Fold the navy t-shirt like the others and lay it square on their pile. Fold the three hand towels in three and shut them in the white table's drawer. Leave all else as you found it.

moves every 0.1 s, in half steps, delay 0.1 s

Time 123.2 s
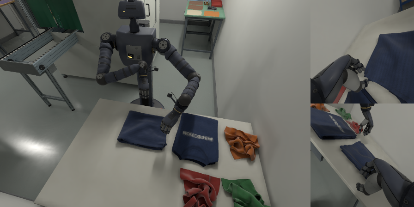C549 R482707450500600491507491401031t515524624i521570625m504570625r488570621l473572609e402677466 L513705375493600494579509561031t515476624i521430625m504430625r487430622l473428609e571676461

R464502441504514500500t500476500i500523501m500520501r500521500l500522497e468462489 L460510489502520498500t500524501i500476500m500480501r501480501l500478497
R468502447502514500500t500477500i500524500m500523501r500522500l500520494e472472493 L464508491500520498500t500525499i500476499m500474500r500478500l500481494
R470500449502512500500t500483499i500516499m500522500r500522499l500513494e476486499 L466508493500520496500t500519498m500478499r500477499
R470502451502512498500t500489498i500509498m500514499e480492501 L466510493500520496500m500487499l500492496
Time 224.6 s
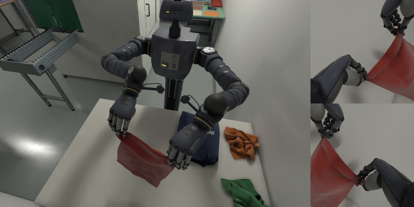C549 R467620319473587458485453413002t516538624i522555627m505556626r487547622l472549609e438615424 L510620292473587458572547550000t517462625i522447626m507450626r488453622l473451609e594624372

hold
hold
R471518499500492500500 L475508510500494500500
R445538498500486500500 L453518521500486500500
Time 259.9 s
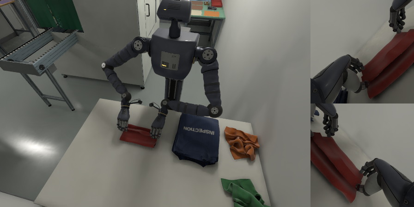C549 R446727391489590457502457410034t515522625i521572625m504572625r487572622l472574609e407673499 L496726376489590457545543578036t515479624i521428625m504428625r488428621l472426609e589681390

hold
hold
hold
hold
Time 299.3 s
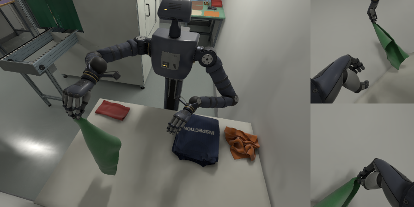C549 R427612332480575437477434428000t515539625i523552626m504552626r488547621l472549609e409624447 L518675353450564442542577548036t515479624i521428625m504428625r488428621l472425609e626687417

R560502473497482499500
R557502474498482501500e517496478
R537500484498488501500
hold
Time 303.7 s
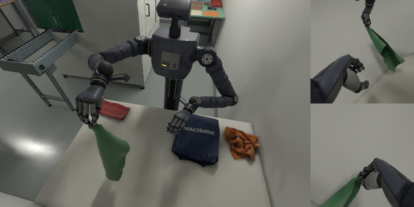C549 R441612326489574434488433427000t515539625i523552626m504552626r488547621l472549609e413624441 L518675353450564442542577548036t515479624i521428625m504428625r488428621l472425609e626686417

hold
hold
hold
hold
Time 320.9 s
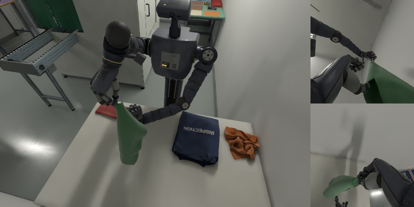C549 R460600338506600507433509426000t514539625i522551626m504552626r488547621l472549609e464590422 L468657361514447417526583451049t515485624i521421625m504421625r488421621l472418609e545688411

L509482476e509482472
L508482479e508484474
L506482480e508486479
L502484481e505486482
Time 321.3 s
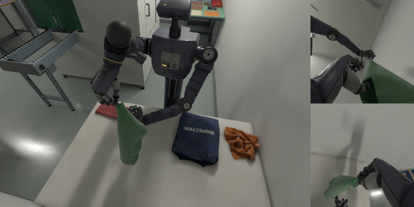C549 R460599338506600507433509426000t514539625i522551626m504552626r488547621l472549609e464590422 L470653356514447416526584452049t515485624i521421625m504421625r488421621l472418609e546685406

L503486483e503486483
L504488485e503488483
L503488488e504488485
L502490490e502488486
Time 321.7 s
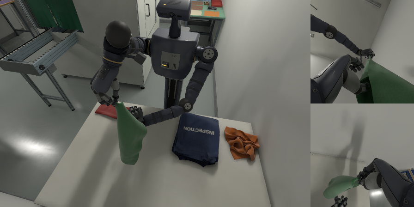C549 R460600338506600507433509426000t514539625i522551626m504552626r488547621l472549609e464590422 L470650352514447416526584452049t515485624i521421625m504421625r488421621l472418609e547682402

L502492490e501488488
hold
hold
L500498500
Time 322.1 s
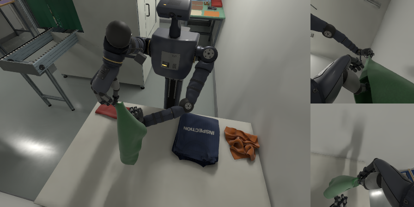C549 R460599338506600507433509426000t514539625i522551626m504552626r488547621l472549609e464590422 L470649350514447416526584452049t515485624i521421625m504421625r488421621l472418609e547680400

hold
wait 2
Lt500494500i500505500m500505500r500505500l500505500
hold
Lm500505500l500505500e501494493
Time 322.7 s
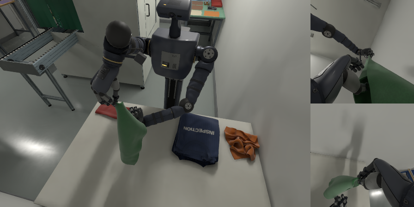C549 R460599338506600507433509426000t514539625i522551626m504552626r488547621l472549609e464590422 L470649350514447416526584452047t515484624i521422625m504422625r488422621l472420609e547680400

Lt500496500i500504500m500505500r500504500l500505500
Lt500496500i500504500m500505500r500504500l500505500
Lt500496500i500504500m500505500r500504500l500505500
Lt500496500i500504500m500505500r500504500l500505500
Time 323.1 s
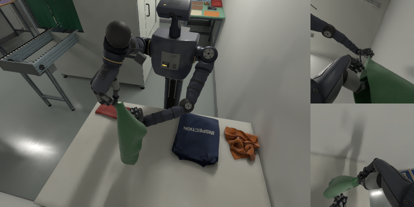C549 R460599338506600507433509426000t514539625i522551626m504552626r488547621l472549609e465590422 L470649350514447416526584452034t515478624i521428625m504429625r488428621l472427609e547679399

L501500502t500496500i500504500m500505500r500504500l500505500
Lt500496500i500504500m500505500r500504500l500505500
Lt500496500i500504500m500505500r500504500l500505500
Lt500495500i500504500m500505500r500504500l501505500
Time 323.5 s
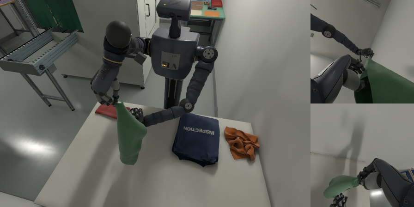C549 R460599338506600507433509426000t514539625i522551626m504552626r488547621l472549609e465590422 L471649350514447416526584452024t515473624i521433625m504435625r488433621l472433609e547679399

Lt500495500i500504500m500505500r500504500l501505500
Lt500496500i500504500m500505500r500504500l500505500
Lt500495500i500504500m500505500r500504500l500505500
Lt500495500i500504500m500505500r500504500l500505500
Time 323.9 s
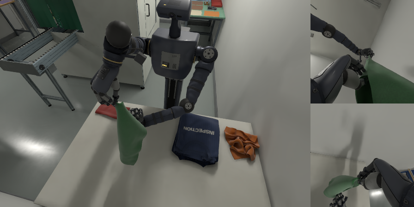C549 R460599338506600507433509426000t514539625i522551626m504552626r488547621l472549609e465590422 L471649350514447416526584452013t515468625i521438625m504442625r488438621l473440609e547679399

Lt499495500i500504500m500505500r500504500l500505500
Lt499495500i500505500m500505500r500504500l500505500
Lt500495500i500505500m500505500r500504500l500505500
Lt500494500i500505500m500506500r500504500l500505500
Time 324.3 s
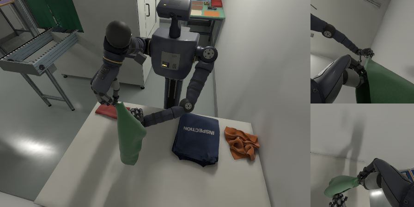C549 R460599338506600507433509426000t514539625i522551626m504552626r488547621l472549609e465590422 L471649350514447416526584452003t515463625i521443625m504447626r488443621l472446609e547679399

Lt500492499i500506500m500506499r500504500
Lt500496499i500507499r500504500
Li500509498r500504500
Lt502479493i499511496m501508496r500505500
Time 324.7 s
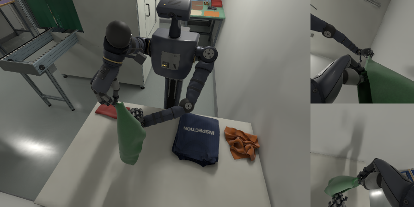C549 R460599338506600507433509426000t514539625i522551626m504552626r488547621l472549609e465590422 L471649350514447416526584452002t515464626i521445627m503449628r488447621l472451609e547679399

Lt503466486i498515493m502511494
Lt505458479i497519490m502514492
Lt505460480
L502498499e501492493
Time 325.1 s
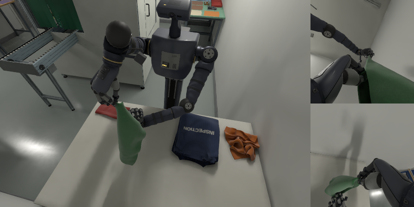C549 R460599338506600507433509426000t514539625i522551626m504552626r488547621l472549609e465590422 L471649350514447416526584452000t515462626i521448626m505449628r488453621l472451609e547679399

Li497520491e501488488
hold
Le501492493
L502498499
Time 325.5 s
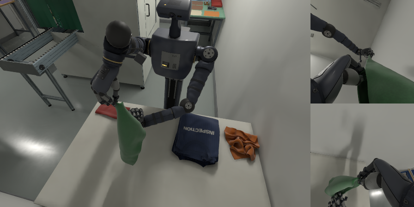C549 R460599338506600507433509426000t514539625i522551626m504552626r488547621l472549609e464590422 L471649350514447416526584452000t514461625i520447626m502448627r488453621l472451609e548678397

Le500490491
hold
L500498500e500488491
Le501490493
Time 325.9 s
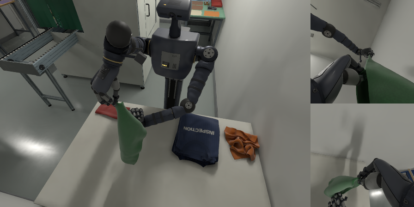C549 R460599338506600507433509426000t514539625i522551626m504552626r488547621l472549609e464590422 L471648350514447416526584452000t515460625i520447626m502448627r488453621l472451609e548676396

L501498502
hold
L500498500
L502498499
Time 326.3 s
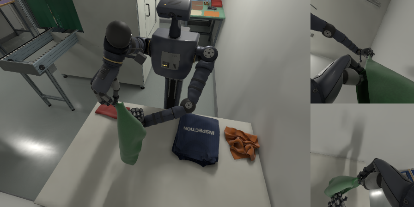C549 R460599338506600507433509426000t514539625i522551626m504552626r488547621l472549609e464590422 L471648350514447416526584452000t515460625i520447626m502449627r488453621l472451609e548675395

hold
L500500500
hold
hold
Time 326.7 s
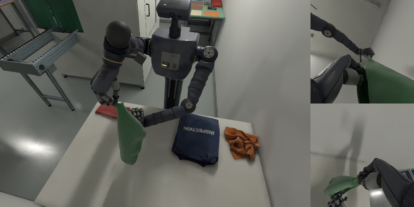C549 R460599338506600507433509426000t514539625i522551626m504552626r488547621l472549609e464590422 L471648350514447416526584452000t516459625i520446626m502449627r488453621l472451609e548675394

hold
hold
hold
L498500501
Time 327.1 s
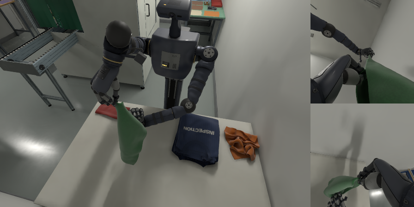C549 R460599338506600507433509426000t514539625i522551626m504552626r488547621l472549609e464590422 L471648350514447416526584452000t517459625i520446626m502449627r488453621l472451609e548675395

hold
hold
hold
hold
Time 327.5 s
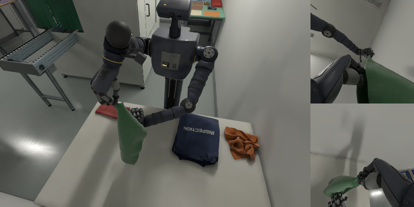C549 R460599338506600507433509426000t514539625i522551626m504552626r488547621l472549609e464590422 L471648350514447416526584452000t518459625i520446626m503451626r488453621l472451609e548675395

L503498501500502500500
R498500501496496502500 L512494508503508503500
R496500502495492503500e456508505 L521492512506516504500
R493502503495490503500 L526490512507518506500
